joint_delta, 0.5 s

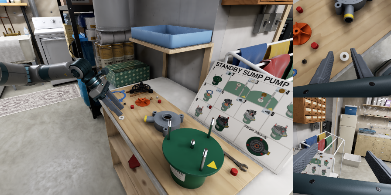R joints 46 74 8 141 -116 72 47, 520 -381 537, 98 19 -7, 18 -98 -3, 128. L joints 17 67 -23 136 -121 71 22, 503 312 60, 48 -29 -83, -51 -86 0, 46. Torso joints 660. Base. Camera 298 -293 491, 44 74 -50, 86 -52 -1

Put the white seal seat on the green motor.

L487477484488465493495500 B500500500
